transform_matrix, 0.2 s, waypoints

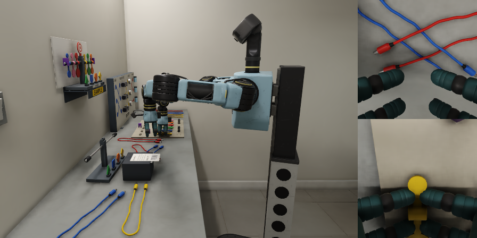R 569 -178 1, 1 0 -100, 34 -94 0, 3, tips 19 -9 108, 19 10 108, -19 10 108, -19 -10 108. L 496 129 99, 0 0 -100, 50 -87 0, 25, tips 19 20 109, 19 -20 109, -19 -20 109, -19 20 109. Base. Camera -21 1156 470, 33 -91 -24, -94 -34 0
right matrix: 0.940 0.342 0.008 0.569 0.342 -0.940 -0.001 -0.178 0.007 0.004 -1.000 0.001; gripper: 0.003; thumb: 0.019 -0.009 0.108; index: 0.019 0.010 0.108; middle: -0.019 0.010 0.108; ring: -0.019 -0.010 0.108
left matrix: 0.868 0.497 -0.002 0.496 0.497 -0.868 0.000 0.129 -0.002 -0.001 -1.000 0.099; gripper: 0.025; thumb: 0.019 0.020 0.109; index: 0.019 -0.020 0.109; middle: -0.019 -0.020 0.109; ring: -0.019 0.020 0.109
base: 0.000 0.000 0.000

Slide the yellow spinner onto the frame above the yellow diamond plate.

right matrix: 0.939 0.343 0.007 0.568 0.343 -0.940 -0.001 -0.178 0.006 0.004 -1.000 0.005; gripper: 0.000; thumb: 0.019 -0.005 0.106; index: 0.019 0.003 0.105; middle: -0.019 0.005 0.105; ring: -0.019 -0.005 0.105
left matrix: 0.868 0.497 -0.002 0.500 0.497 -0.868 0.000 0.117 -0.002 -0.001 -1.000 0.098; thumb: 0.019 0.021 0.110; index: 0.019 -0.020 0.110; middle: -0.019 -0.020 0.110; ring: -0.019 0.020 0.110
